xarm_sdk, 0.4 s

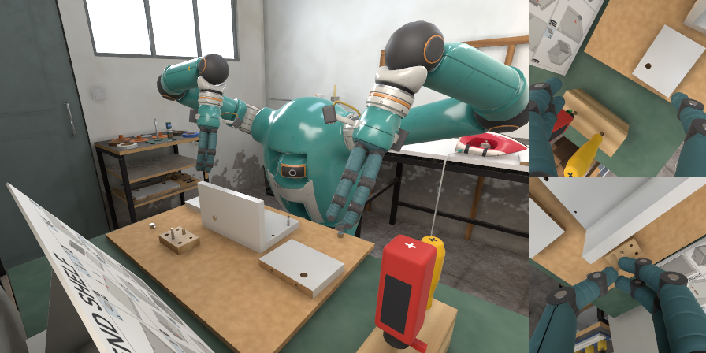R 483 -3 197, 26 2 -96, 49 86 15, 0, tips 0 -8 145, 12 9 147, -12 3 145. L 503 385 211, 33 -22 -92, -87 -46 -20, 122, tips 0 70 145, 12 -69 147, -12 -69 147. Base. Camera 874 567 391, -69 -64 -32, -67 74 -3
right.set_servo_cartesian([482.9, -3.1, 197.1, 171.0, 12.4, 148.3])
right.set_gripper_position(0)
right.move_thumb(0.0, -8.3, 144.8)
right.move_index(11.5, 8.6, 147.0)
right.move_middle(-11.5, 3.2, 145.2)
left.set_servo_cartesian([503.2, 384.8, 210.7, -167.8, -20.2, -66.2])
left.set_gripper_position(825)
left.move_thumb(0.0, 70.2, 145.5)
left.move_index(11.5, -69.2, 146.8)
left.move_middle(-11.5, -69.3, 146.9)
base.move(0.0, 0.0, 0.0)

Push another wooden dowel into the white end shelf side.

right.set_servo_cartesian([435.5, 72.9, 170.5, 171.1, 12.6, 165.6])
right.set_gripper_position(2)
right.move_thumb(0.0, -4.8, 143.1)
right.move_index(11.5, 2.7, 145.0)
right.move_middle(-11.5, 2.6, 145.1)
left.set_servo_cartesian([471.2, 337.2, 132.7, -174.9, -5.8, -84.1])
left.move_thumb(0.0, 70.9, 145.5)
left.move_index(11.5, -68.5, 146.8)
left.move_middle(-11.5, -68.9, 146.9)
